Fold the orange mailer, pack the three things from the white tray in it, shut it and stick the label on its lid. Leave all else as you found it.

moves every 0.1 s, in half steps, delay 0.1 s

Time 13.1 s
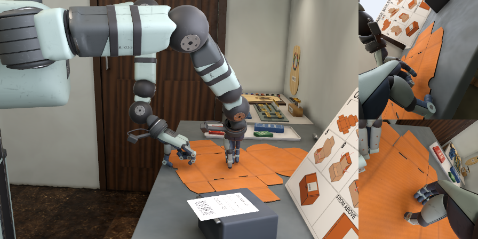C514 R536594490502600492514508599036t513515604i517563605m503564606r490565602e502498427 L503595489525597499411523540034t517494592i513431592m505463563r492466556e475487519

Rm501499500 Lt493494498
Ri504524499 L520498506500500494500t493493498
L521492507499500493500t492492497
L524484507497500489500
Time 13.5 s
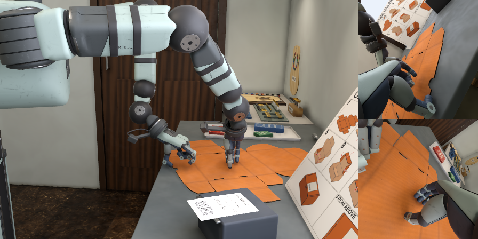C514 R536594490502600492514508599036t513515604i517564605m504563606r490565602e502498427 L503594489526597499411524539035t516495592i513431592m505463563r492466556e475487519

Rm499500500 L524478507497500489500t492491496
Rm499501500 L528474509497500491500t492491496
Ri505514498 L531470509t493492496
Ri505507499 L534470509501502499500
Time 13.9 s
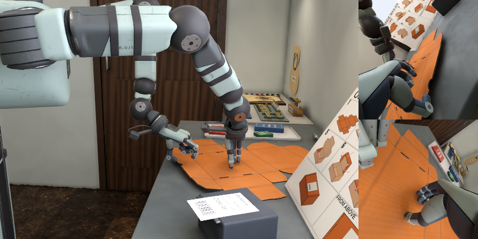C514 R537594490502600493515507599043t513515604i515578605m503563606r490565602e502498427 L506589490531595497413530538029t511488591i513431592m505463563r492466556e475485519

Ri505501500 L524476505504502510500t502502500
Ri505498501 L517482506504500510500t505506502
Ri505495501m500501500 L507492504503500506500
Ri505492501
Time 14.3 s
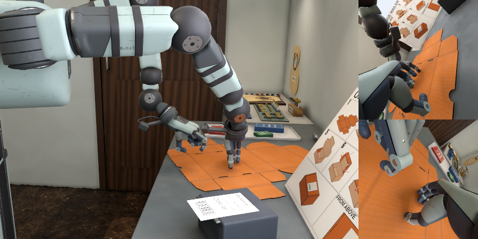C514 R537594491502600494514506599044t513515604i516579605m503563605r490565602e502499426 L511585491527596500412525539028t511488590i513431592m505463563r492466556e472477520

R483538494i505489502
R482540493i505487502 L500500503
Ri505486501
Ri504485501
